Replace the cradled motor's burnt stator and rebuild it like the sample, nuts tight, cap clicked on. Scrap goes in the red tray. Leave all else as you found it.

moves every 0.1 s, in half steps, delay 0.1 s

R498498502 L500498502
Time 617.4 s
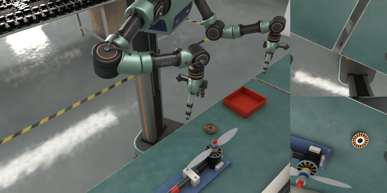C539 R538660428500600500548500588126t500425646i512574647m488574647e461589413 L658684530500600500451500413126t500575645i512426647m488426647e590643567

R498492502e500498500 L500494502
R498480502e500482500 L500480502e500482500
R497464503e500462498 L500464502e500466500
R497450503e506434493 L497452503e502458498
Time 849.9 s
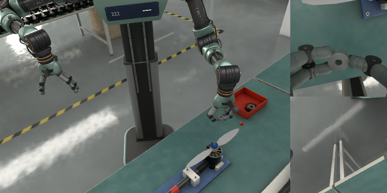C539 R394639443500600500600500504126t500425646i512574647m488574647e341568501 L564678419500600500409500458017t500519629i512485631m488485631e561628498

L462460412500436500500
L463464414500438500500
L463472414498438500500t500495498
L466482419498438498500
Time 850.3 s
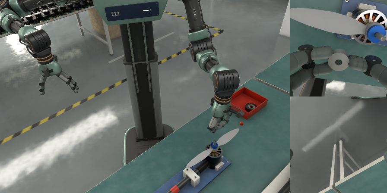C539 R394639443500600500600500504126t500425646i512574647m488574647e341568501 L557671402500600501433500426017t500519629i512485631m488485631e553626483

L474500439498438498500
L482512459498438500500
L493520484498446500500m500505498
L501516496498454500500m500504498
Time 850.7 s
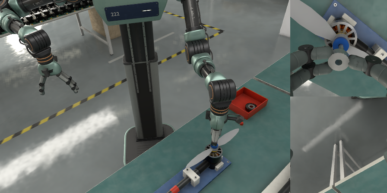C539 R394639443500600500600500504126t500425646i512574647m488574647e341568501 L551672390501600500472501404017t500519629i512485631m488485631e546621470

L502510502500472502500
hold
hold
L502500502
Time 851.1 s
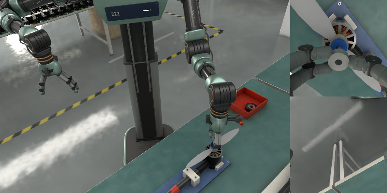C539 R394639443500600500600500504126t500425646i512574647m488574647e341568501 L551674390500600500488500401017t500519629i512485631m488485631e546620469

L502500502500498500500
L502500502500494500500
L502502500
L502506500
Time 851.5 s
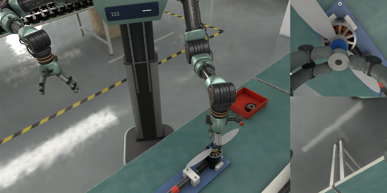C539 R394639443500600500600500504126t500425646i512574647m488574647e341568501 L551674390500600500491500400017t500519629i512485631m488485631e546620469

L502508502
L502508502
L502508502
L502508502
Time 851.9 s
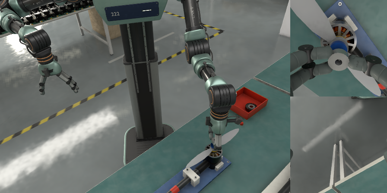C539 R394639443500600500600500504126t500425646i512574647m488574647e341568501 L552676389500600500491500400017t500519629i512484631m488485631e546620469

L502508502
L502508502
L502508502
L502506502
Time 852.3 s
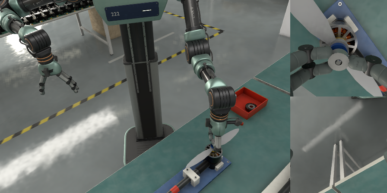C539 R394639443500600500600500504126t500425646i512574647m488574647e341568501 L552678389500600500491500400017t500519629i512484631m488485631e546620469

hold
L502500502
Lt500496498
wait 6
L502500502498532500500t500494498i500506497m500505497
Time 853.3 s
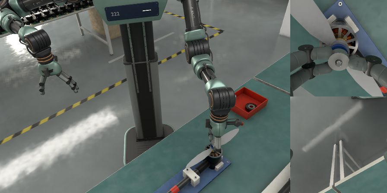C539 R394639443500600500600500504126t500425646i512574647m488574647e341568501 L552679390500600501491501400018t500520629i512484631m488485631e546620469

L502500502498566500500
L503500503500592500500m500506497
L502500500500606500500m500505497
L502500500500614500500
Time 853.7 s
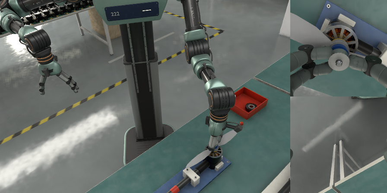C539 R394639443500600500600500504126t500425646i512574647m488574647e341568501 L552679390500600500445500417017t500519630i512485630m488486630e546620469

L502500500500616502500t500494497m500506497
L502500500500614502500t500493497i500507497
L502500500500614500500t500492496i500508496m500507496
L502500500500616500500
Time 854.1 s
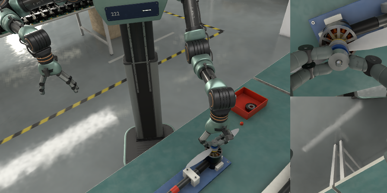C539 R394639443500600500600500504126t500425646i512574647m488574647e341568501 L552679390500600500401500485017t500519630i512485630m488486630e546620469

L502500502500614500500
L502498502500614502500
L502498502500614502500
L502500502500612500500
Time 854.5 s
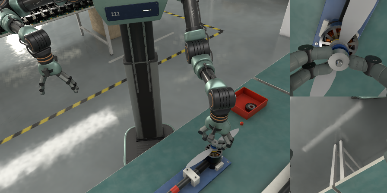C539 R394639443500600500600500504126t500425646i512574647m488574647e341568501 L552679390500600500423500563017t500519629i512485630m488486630e546620469

L500498502500612500500
L500498502502614500500
L502500502502616500500
L502500502500616500500
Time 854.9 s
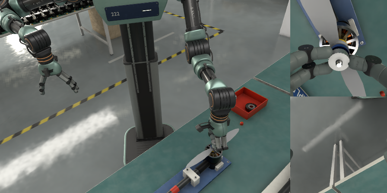C539 R394639443500600500600500504126t500425646i512574647m488574647e341568501 L552679389500600500494500600017t500519629i512485630m488486630e546620469

L501498504500614500500
L501498504502616500500
L502500502502614500500
L502500502500614502500
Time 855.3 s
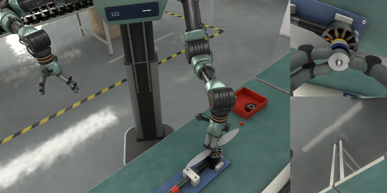C539 R394639443500600500600500504126t500425646i512574647m488574647e341568501 L552679389500600501569499572017t500519629i512485630m488486630e546620469

L501498504500612502500
L501498504500616500500
L502498502500614500500
L503498503500614500500
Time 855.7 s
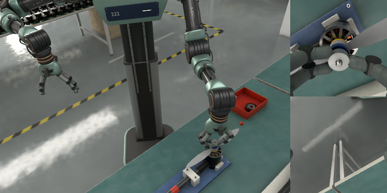C539 R394639443500600500600500504126t500425646i512574647m488574647e341568501 L552679389500600500600500498017t500519629i512485630m488486630e546620469

L503498503500616500500
L503498503500616500500
L503500503500612500500
L503500503498602500500
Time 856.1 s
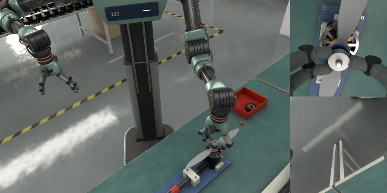C539 R394639443500600500600500504126t500425646i512574647m488574647e341568501 L552679389500600501558501419017t500519629i512485630m488486630e546620469

L503498503498582500500
L503498503500550500500
hold
hold
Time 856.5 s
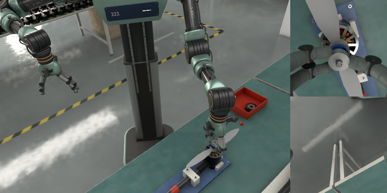C539 R394639443500600500600500504126t500425646i512574647m488574647e341568501 L552679390500600501523501403017t500519629i512485630m488486630e546620469

hold
Lt500496498i500504498m500504498
Lt500499500i500501500m500501500
Lt500502500i500498500m500498500
L503500503498492500500t500503500i500497500m500497500
L502500502498466500500t500504500i500496500m500496500
L502498502500438500500t500506501i500494500m500492500
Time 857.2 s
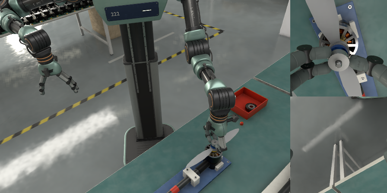C539 R394639443500600500600500504126t500425646i512574647m488574647e341568501 L552679390501600500532500405023t500522630i512482631m488483630e546620469

L502498500500410502500t500504500
L502498500500396500500t500501500m500495500
L500498502500388500500m500498500
L500496502500386500500
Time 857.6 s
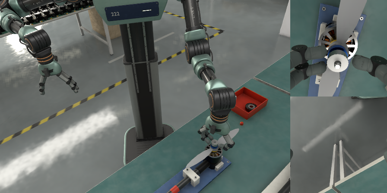C539 R394639443500600500600500504126t500425646i512574647m488574647e341568501 L552679389500600501581500441031t500526630i512477631m488477630e546620469

L502498502500386500500t500499500
L502498502500386500500
L502498502498386500500
L502496502498384500500
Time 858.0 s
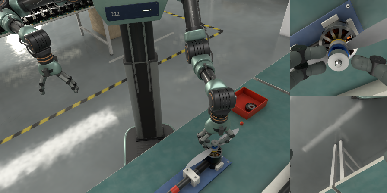C539 R394639443500600500600500504126t500425646i512574647m488574647e341568501 L552679389500600501598500519031t500525630i512477631m488477631e546620469

L502498502500386500500
L502498502500388500500
L502498502500388500500
L502498502500386500500
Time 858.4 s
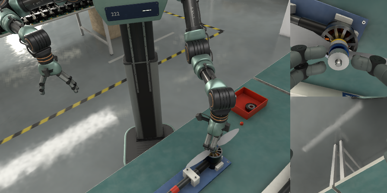C539 R394639443500600500600500504126t500425646i512574647m488574647e341568501 L552679389500600500552500585030t500524630i512477631m488477631e546620469

L502498502500384500500
L502498502500384500500
L502498502500386500500
L502498502500386500500
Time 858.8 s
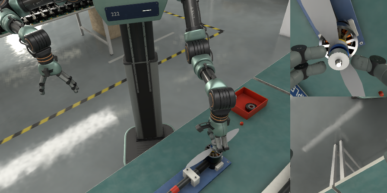C539 R394639443500600500600500504126t500425646i512574647m488574647e341568501 L552679390500600501462499593030t500524630i512477631m488477631e546620469

L502496502500386500500
L502496502498388500500
L502498502498384500500
L502498502500384500500
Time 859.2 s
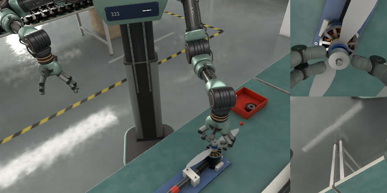C539 R394639443500600500600500504126t500425646i512574647m488574647e341568501 L552679390500600500410500544030t500524630i512477631m488477631e546620469

L502498502500388500500
L502498502500388500500
L502498502500384500500
L500496502500384500500
